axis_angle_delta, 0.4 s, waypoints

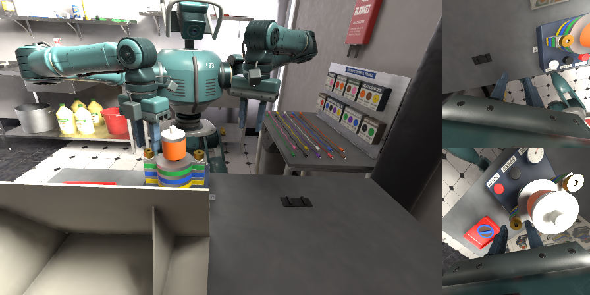R 459 -186 1013, -1 0 -100, 68 73 -1, 37. L 493 76 1058, 0 -1 -100, -68 -73 1, 34. Base. Camera 969 -168 1253, -84 29 -45, 31 95 5

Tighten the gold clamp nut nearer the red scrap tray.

right position: 0.0 -0.1 -1.9; rotation: 0.60 -0.79 -0.16 0.3
left position: 0.0 0.4 0.1; rotation: 0.76 0.20 0.62 0.3
base: 0.0 0.0 0.0
